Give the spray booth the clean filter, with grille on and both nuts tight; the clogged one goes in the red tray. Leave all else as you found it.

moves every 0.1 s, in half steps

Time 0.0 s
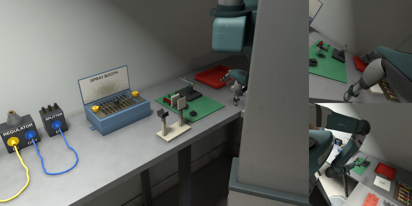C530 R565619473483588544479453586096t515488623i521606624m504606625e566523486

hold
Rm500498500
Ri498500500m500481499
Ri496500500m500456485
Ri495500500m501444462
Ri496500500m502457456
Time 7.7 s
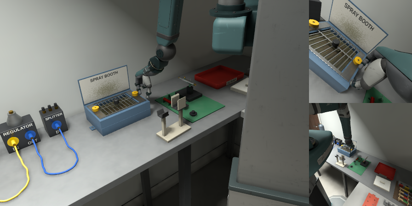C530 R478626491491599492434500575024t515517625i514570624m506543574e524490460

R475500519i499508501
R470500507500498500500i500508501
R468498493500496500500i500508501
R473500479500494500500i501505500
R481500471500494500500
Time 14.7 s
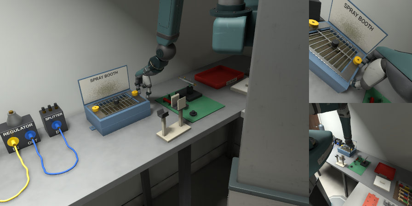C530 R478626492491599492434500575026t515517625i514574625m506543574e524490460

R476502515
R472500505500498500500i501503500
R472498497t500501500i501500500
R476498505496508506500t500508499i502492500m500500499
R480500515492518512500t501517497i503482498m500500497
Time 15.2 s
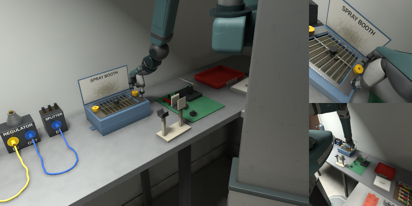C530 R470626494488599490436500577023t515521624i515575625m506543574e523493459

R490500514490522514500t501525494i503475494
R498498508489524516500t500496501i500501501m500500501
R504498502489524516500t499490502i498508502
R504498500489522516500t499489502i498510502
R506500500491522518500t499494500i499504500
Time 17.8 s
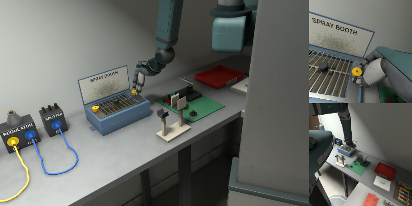C530 R470625495463592485462500593012t515527624i515564626m506544569e524494460

Rm500500497
hold
hold
R500488498t502509498m500500497
R500478500
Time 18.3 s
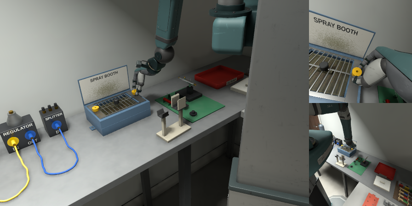C530 R470624495463592485461500592012t515527624i515564626m507544565e524493460

R502472502
R508472508500504500500m500501499
R523474529498512504500
R538486551498518506500
R544518561498522508500
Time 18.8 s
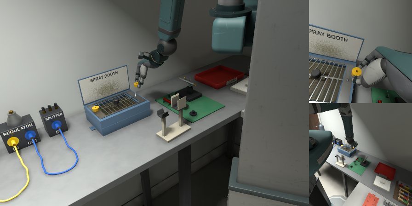C530 R474618501460591487468500595013t516527624i516564626m507545563e528488463

R542550557498520508500
R531576541500514506500
R521590527500510504500
R515588517500506502500
R512574512500504502500
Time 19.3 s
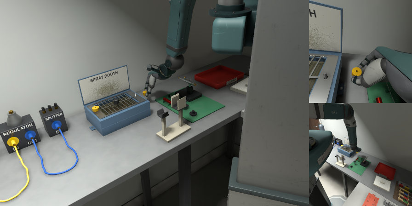C530 R481637511455589491480500598013t516527624i516564626m507545563e532508469

R508554506
R504536502
R502516502
R502504502
hold
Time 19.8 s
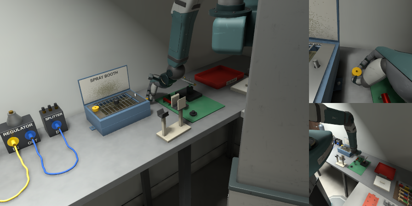C530 R481645512454588492481500598013t516527624i516564626m507545563e533517468

hold
Rt501507499i501492498
Rt500502499i500497499
Rt500499500i500501500
Rt500497500i500503500
Rt500495500i500505500
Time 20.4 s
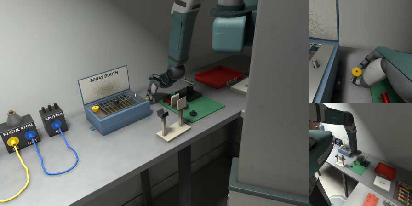C530 R482645512454588492481500598016t516525624i515566626m507545563e533517468

Rt500490500i500513499m500499505
Rt500493500i500510500m500498507
Rt500497500i500506500m500498508
Rm500500506
Ri500499500m500501504
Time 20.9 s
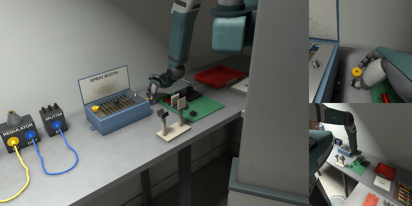C530 R482645512454588492481500598027t516517624i515576626m507543571e533517468

Rm500501503
hold
hold
R500478498t500499500i500501500
R500454498
R496430496500498500500
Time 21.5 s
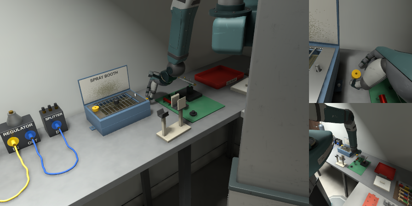C530 R482641512454588492481500598028t516517624i515576626m507544574e532512469

R492414494
R490404492500498500500
R488402490500496498500
R482402485500494498500
R477406479500494498500
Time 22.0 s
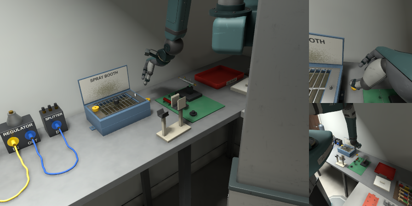C530 R479616510455589491478499598028t515517624i515577626m507544574e532487467

R463418467500490498500
R447432454500486498500
R436452444500482496500
R428468438500480496500
R424484434500478496500
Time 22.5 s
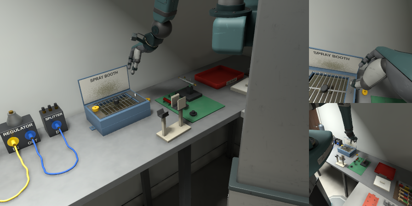C530 R465600498459590485465500594028t515517624i515577626m507544574e528474457

R424494432502478496500
R424502430502478498500
R424508432502480498500
R426520434500480498500
R430532438500482498500
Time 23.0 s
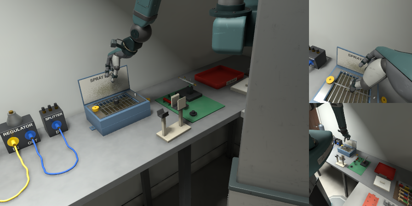C530 R448600482464591479449500586028t515517624i515577626m507544574e519478447

R446554450502486498500
R463570465502490498500
R479568477500494500500
R488552488
R496528494
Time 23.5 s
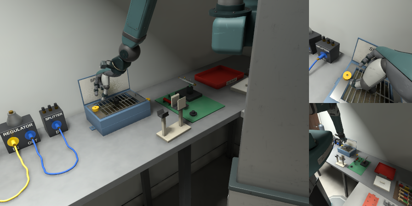C530 R436617471468592476441500580028t515517624i515577626m507544574e513494443

hold
R502500500
hold
hold
hold
R490518494500498500500
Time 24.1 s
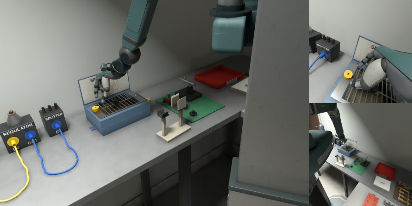C530 R436618471468592476441500580028t515517624i515577626m507544574e513495443

R482536485500496500500
R479542481502494500500
R481536481502494500500
R495520472502492498500
R509506462504488494500
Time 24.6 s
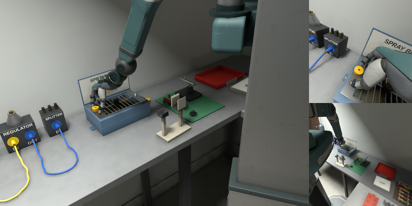C530 R432627466470592476436500577028t515517624i515577626m507544574e511504440

R509496462506486494500
R507498468506486494500
R511500470504488494500i501492499
R511500472504488492500i501489499
R484500493506490492500i500488499
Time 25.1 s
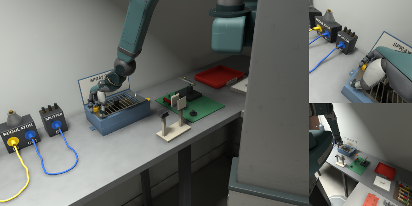C530 R434626458479595478427500568029t515517624i516578625m507544574e510501437

R461500519506492494500i499491499
R487500542506496494500i499499500
R529500547506500494500i500503500
R531496517506496496500i500504501
R515498484506490496500
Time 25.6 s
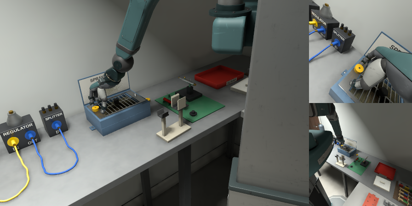C530 R434626465484597482424500564030t516517624i515581626m507544574e511502440

R503500472506488496500
R505502470506486494500i501493500
R515500470506486494500i501491499
R517500473504488494500i501489499
R486500490504490494500i500488499
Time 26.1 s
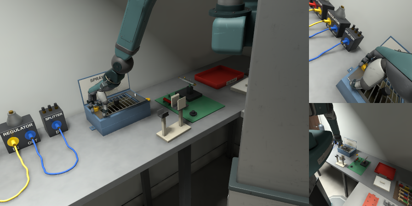C530 R436627458491599486416500555028t515517624i516577625m507544574e510500437

R454500513506490496500i500491499
R471500537506496496500i500499500
R508500550506500496500i500503500
R521498537i499505501
hold
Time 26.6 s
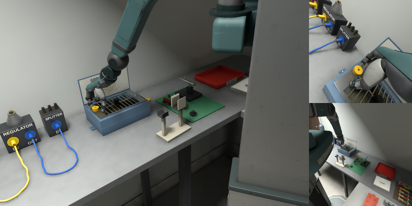C530 R433626467494599490415500553028t516517624i515576625m507544574e511504439

hold
hold
R505500484500498500500
R511498468500496500500
R513498464500496500500
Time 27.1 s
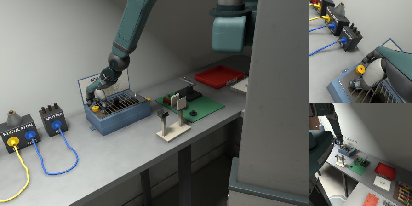C530 R434626463494599490414500551031t516517624i514582626m507544574e511502438

R517500469500496500500i501496499
R525500479i501492499
R532502489i501490499
R534500503500504500500i500490499
R530500515
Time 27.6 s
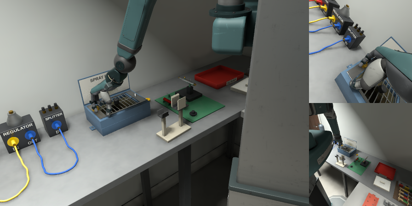C530 R440626459493599490414499551027t515517624i517573625m507544574e510498437

R519500527500506500500i498497500
R509502530498506498500i498501500
R497502530498506498500i498504501
R485502528500504500500i498506501
R477500521i499508501
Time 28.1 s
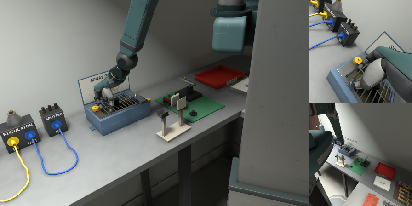C530 R440626466493599490416500554024t516517624i515569625m507544574e511499440

R470500511500500500500i499511501
R468500497500498500500i500510501
R470500485500496500500i500509501
R481500475500494500500
R491500470500494500500i502500500
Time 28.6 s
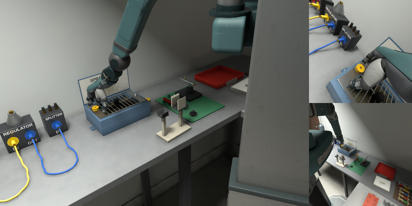C530 R434627464494599490414500552031t516517624i514582626m507544574e511502439

R505500472i502498500
R515500474500496500500i502496500
R523498483500498500500i501494500
R528500491i500492500
R532500503500502500500i499491499
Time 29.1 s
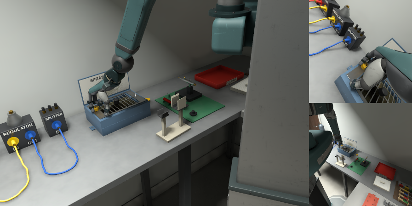C530 R438626459494599490413500550031t515517624i517581626m507544574e510499437

R530500515500504500500i499490499
R521500529498506500500i498493499
R511502534498508500500i498499500
R497502534i497502500
R485502530500504500500i497506500
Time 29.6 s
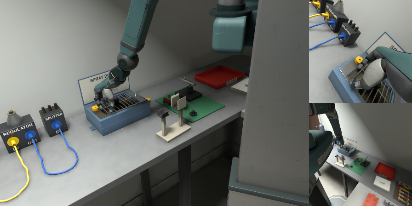C530 R441626465493599490416500554024t516517624i515567624m507544574e511498440

R477500521i498508501
R470500511500500500500i499511501
R468500499500498500500i499510501
R470500485500496500500i500510501
R479500473500494500500
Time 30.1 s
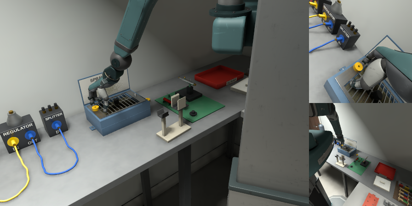C530 R435627465494599490415500553031t516517624i513581625m507544574e511502440

R491500470500494500500
R505500472i501498500
R515498476500496500500i501496500
R523498483500498500500i501493500
R528500491i501492500
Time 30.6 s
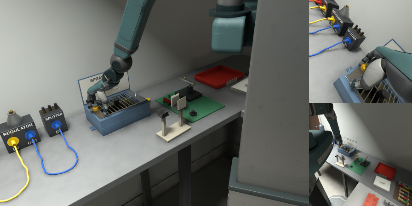C530 R437626459494599490413500550032t515517624i516584626m507544574e510500437

R532500503500504500500i500490499
R529500517i500492499
R521500529500506500500i499494499
R511500534500506500500i498499500
R497502532498506500500i498503500
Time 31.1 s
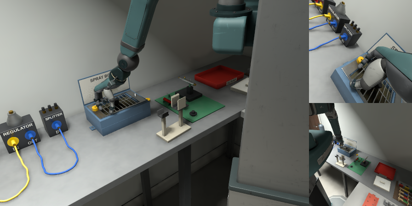C530 R442626463493599490415499553024t515517624i516568624m507544574e511497439

R485502530i497506501
R475502521i498509501
R470502513500500500500i498511502
R468500499500498500500i499511501
R470500487500496500500i500511501
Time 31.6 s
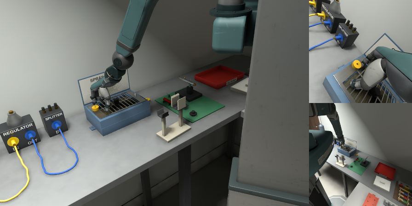C530 R436626467494599490416500554029t516517624i513578626m507544574e511501440

R479500483i501506500
hold
R500498500i501498500
Ri501496500
Ri501495500
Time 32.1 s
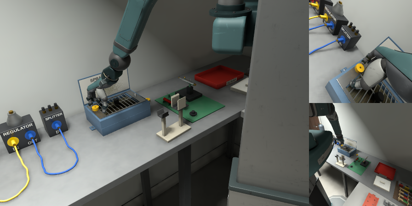C530 R434626465494599490415500553030t515517624i515581626m507544574e511502439

Ri501495500
R500500494500498500500i500495500
R499500482500496500500i500494499
R503500474500496500500
R511500470500496500500i501492499
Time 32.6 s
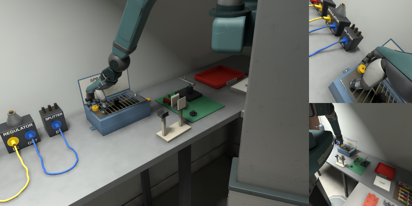C530 R434626462494599490414500551031t515517624i515581625m507544574e510502438

R521500475
R528500485i501489499
R534500497
R530498509500504500500i500496500
R519500519i499501500
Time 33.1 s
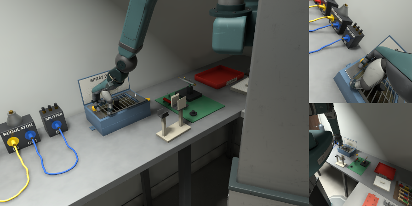C530 R441626460494599490414500551025t515517624i516570625m507544574e510498438

R511502524500506500500i499503501
R501500528i499505501
R491500528500504500500i499506501
R481500521i499507501
R474502511i500507500
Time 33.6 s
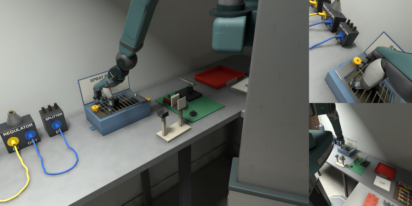C530 R440626467493599490416499554027t516517624i514574625m507544574e512499441

R470500501500498498500i500505500
R472500489500496500500
R476498491496502502500t500504500i501496500
R476498505492514506500t500512499i502486499m500500498
R480498513488522510500t501521496i503477496m500500497
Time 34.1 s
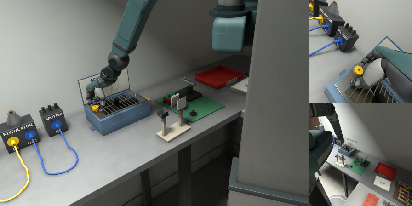C530 R432626467490599486419500558019t516523624i516572625m507544573e511504439

R492500508486524512500t502526493i503474493m500500497
R502500504486524514500t499493501i499506501m500500502
R504498502488522514500t499490502i499509502m500500502
R504498502488522514500t499489502i499510502
R504500502485522516500t500494501i500505501m500500501
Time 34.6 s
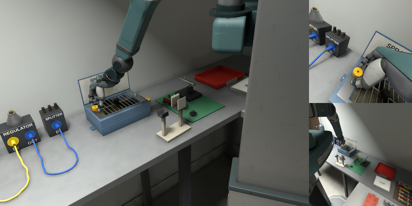C530 R432626467475594477433500574025t515519625i515575626m507544573e511504440

R504502500487522516500t500499500i500500499
R504502500487520518500t500502499i500498499
R504500500490516514500
hold
R502500500
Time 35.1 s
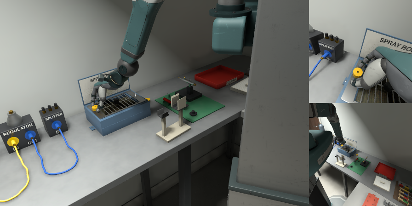C530 R432626467462589474443500582023t515520624i515573625m507544574e512505441

R502500500500500500500
hold
Rt500504500i500496500
R500500500
hold
Rt500504500i500496500
Ri500496500
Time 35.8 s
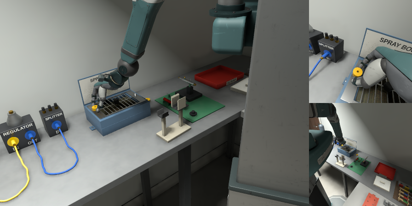C530 R432626467462589474443500582017t515524624i515569625m507543574e512505441

Rt500503500
Rt500504500i500496500
Ri500496500
Rt500500499i500499500
Rt500504499i500496499m500500499
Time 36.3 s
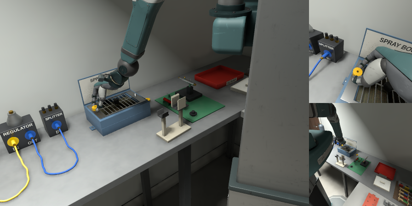C530 R432626467462589474443500582013t515527624i515566626m507544574e512505441

Rt501508498i501492498m500500497
hold
R500498500502498498500t501509498i502492498m500500497
R500496500504494496500i501492498m500500497
R498492500506492492500m500500497
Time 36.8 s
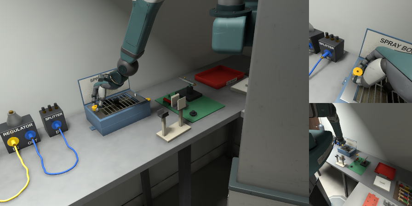C530 R432626467463590474442499581011t515528624i516565625m507544570e512505441

R498492498506490490500m500500497
R498494500504492494500m500500497
R500496500502496498500
Rm500500497
hold
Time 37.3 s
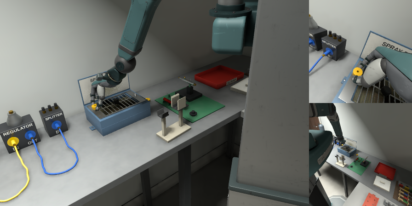C530 R432625467469592476438500578011t515528624i515565625m507544566e512503441

Rm500500497
R500494500
R500484500
R500476498m500501499
R500472494
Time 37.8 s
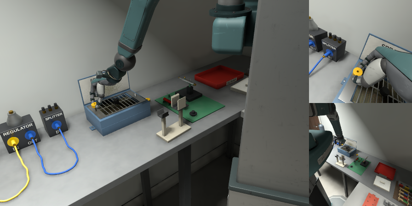C530 R432622467469592476438500578011t515528624i515565625m507544563e512500441

R495478474500496500500
R488488446500492502500
R484498421500488502500
R481504405498486504500
R479514401498486504500
